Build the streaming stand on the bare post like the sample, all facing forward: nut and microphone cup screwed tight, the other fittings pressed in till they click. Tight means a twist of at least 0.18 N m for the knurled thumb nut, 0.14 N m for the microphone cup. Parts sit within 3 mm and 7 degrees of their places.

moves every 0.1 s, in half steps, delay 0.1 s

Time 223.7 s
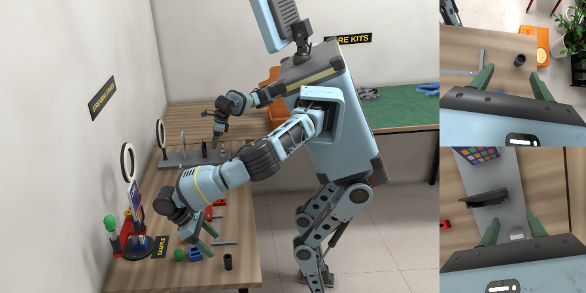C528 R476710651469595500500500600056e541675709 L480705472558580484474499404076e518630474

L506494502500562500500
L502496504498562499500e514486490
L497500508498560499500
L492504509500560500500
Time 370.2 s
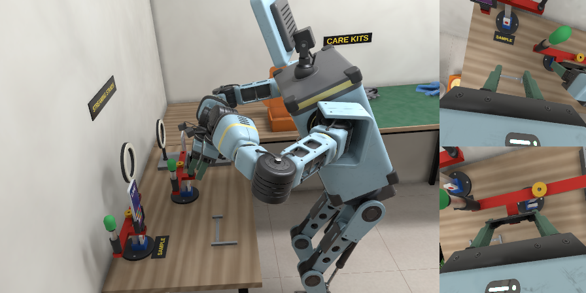C528 R458680554456590501499499600079e494641629 L469660508454589500500500600046e522623437

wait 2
R499520502
R499512502
R499504502
R499498502
R499496502
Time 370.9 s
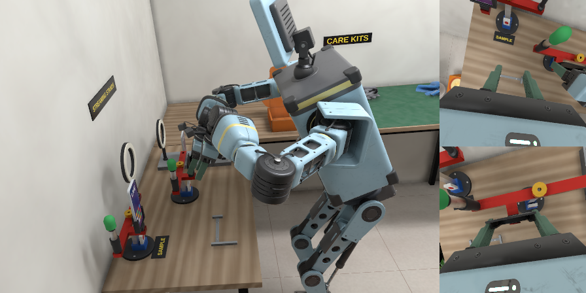C528 R458680554456590501499499600079e494641629 L469660508454589500500500600046e522623437

hold
hold
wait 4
R499498502
R499500502499500497518
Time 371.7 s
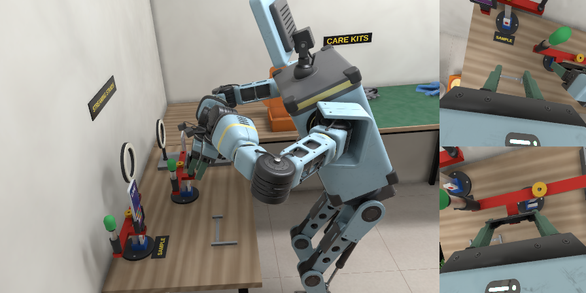C528 R458680554457590501499499600079e494641629 L469660508454589500500500600046e522622437

hold
R500502500
hold
hold
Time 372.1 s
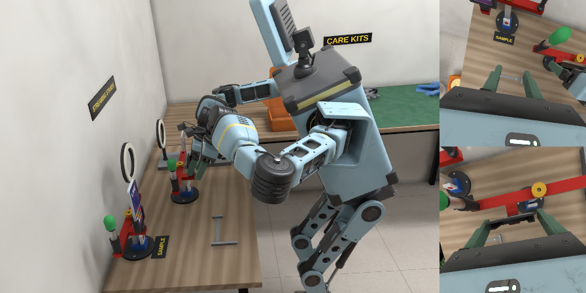C528 R457681554458591501500499600097e494641629 L469660508454589500500500600046e522623437

hold
R520488499
R539476500
R549468502
R549470510501500503500e498470513
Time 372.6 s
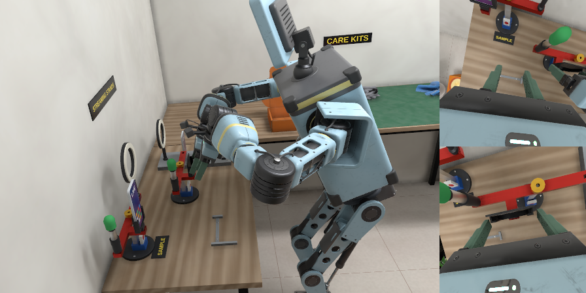C528 R463677554458591501499499600097e493639629 L469660508454589500500500600046e522623437

R531486543501500506500e500474546
R512506578500500507500
R499520601500500507500
R491522605500500510500
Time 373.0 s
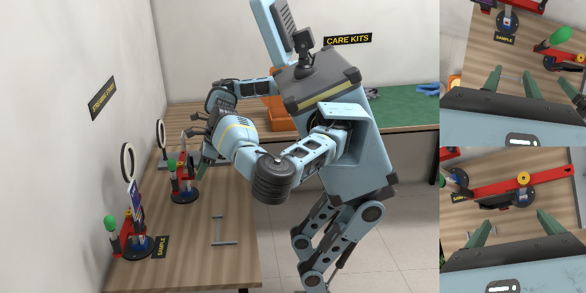C528 R469675565453588501499499600097e495637645 L469660508454589500500500600046e522623437

R487526603500500510500
R485526604500500510500
R485528604500502510500
R483528605499502512500
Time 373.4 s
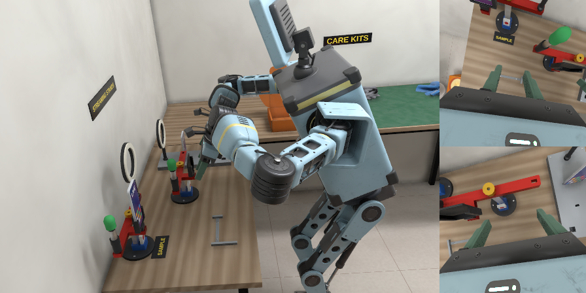C528 R466681588447585500499499600097e504640667 L469660508454589500500500600046e522623437

R483528602501500513500
R482528604502500511500
R479528602500500510500
R477528601500500510500
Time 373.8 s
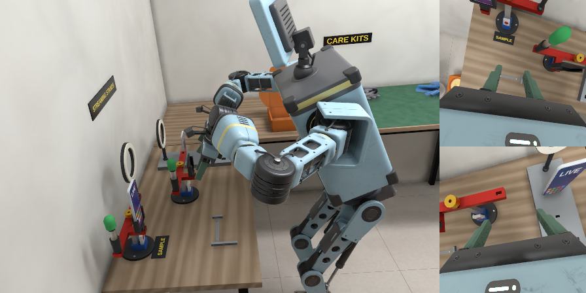C528 R462687611440580501500499600097e519642687 L469660508454589500500500600046e522623437

R474530601499500512500
R471530599499500512500
R464532594500500510500
R459532581500500510500
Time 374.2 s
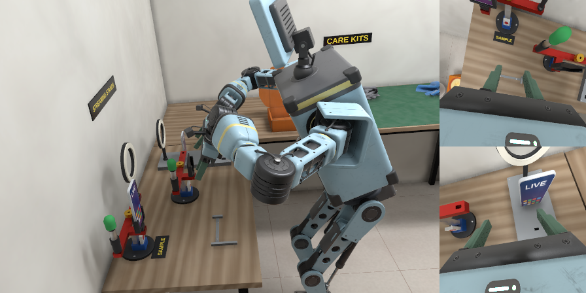C528 R456694632433575500499500600097e534643698 L469660508454589500500500600046e522623437

R459528557500502510500
R466520532
R479508512501500503500
R493502503
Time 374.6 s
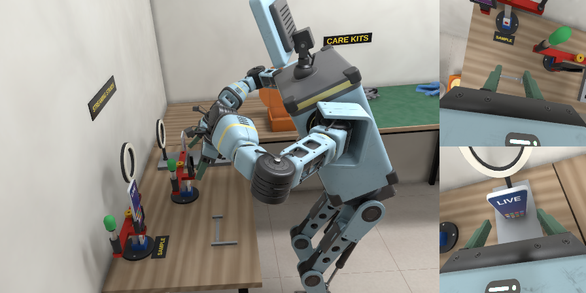C528 R447699643429571501500500600097e537644699 L469660508454589500500500600046e522623437

hold
hold
hold
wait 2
R480510498
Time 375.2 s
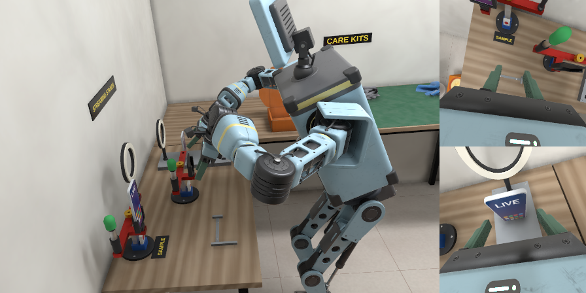C528 R447699643429571500500499600097e537644699 L469660508454589500500500600046e522623438

R461520497498500499486
R458520498e472504481
R465514498e479500485
R481506499
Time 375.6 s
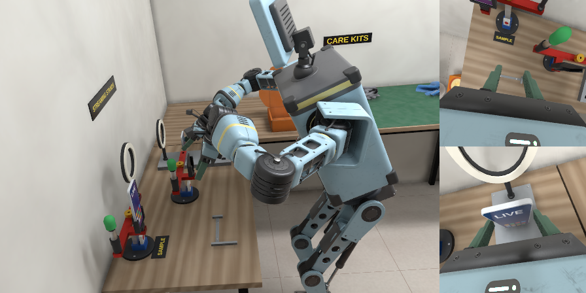C528 R439703643430571500500500600083e531645696 L469660508454589500500500600046e522622437

hold
hold
R500498500500500500460
R500500500500500500460
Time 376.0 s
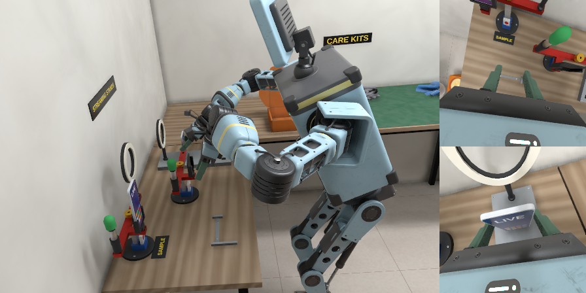C528 R438703643430571500500500600081e531646695 L469660508454589500500500600046e522622437

R500500500500500500460
R500500500500500500490
R500500500500500500490
R500500500500500500490
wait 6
R500482500
R500460500
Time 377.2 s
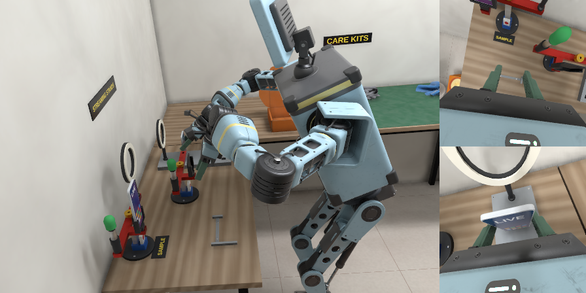C528 R438702643430571500500500600072e531645696 L469660508454589500500500600046e522622437

R501436496
R501420491
R505408479
R508404467
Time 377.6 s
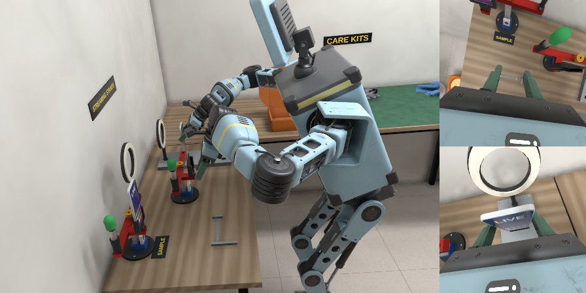C528 R439685640430571500500500600072e531640696 L469660508454589500500500600046e522622437

R510408451
R511412437e466466479
R514422427499500502500e459466472
R517432419
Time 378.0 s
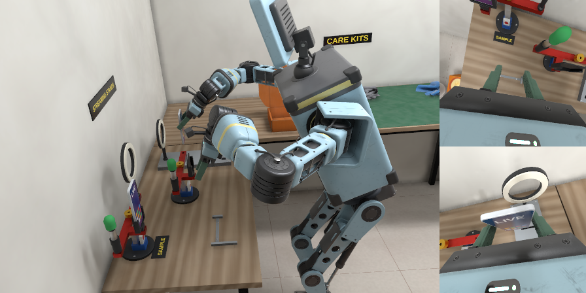C528 R442667628429571500500500600072e523632692 L469660508454589500500500600046e522623437

R518440413
R519444409
R520452404
R521458403
